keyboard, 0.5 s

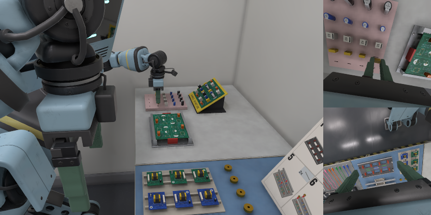R -99 223 250, 0 100 0, -10 0 100, 110. L -15 517 1067, 1 100 0, 7 0 -100, 17. Base. Camera 570, 0 47 88, 100 -1 0

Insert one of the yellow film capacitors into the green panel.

L> d24 r14 s74 e31 x8
